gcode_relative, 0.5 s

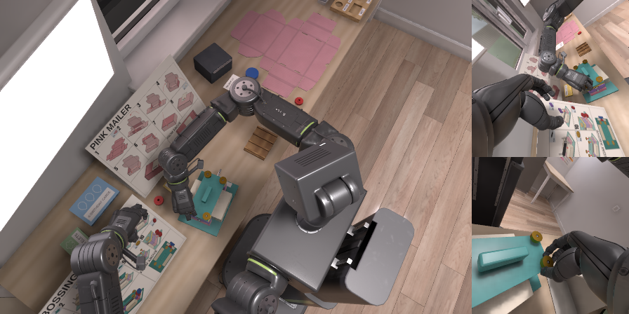R 365 83 112, -4 3 -100, -72 69 6, 15, tips 11 24 105, 22 52 105, 3 51 105, -9 35 48, -18 35 43. L 401 221 323, 0 0 -100, -38 92 0, 40, tips 12 -13 104, 20 -66 105, 6 -66 105, -8 -34 55, -18 -33 50. Base. Camera 123 236 1178, 19 -34 -92, -85 -53 2

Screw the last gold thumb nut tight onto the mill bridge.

T1 G91 G1 X-0.3 Y-0.1 Z-0.1 A-0.3 B-0.1 C-17.4 S0.0
T1 M100 (thumb) 1.2 0.8 -0.7
T1 M100 (index) -0.4 -0.4 -1.0
T1 M100 (ring) 0.2 0.8 -0.9
T2 G91 G1 X-0.3 Y-0.8 Z0.2 A0.0 B0.0 C0.0 S39.7
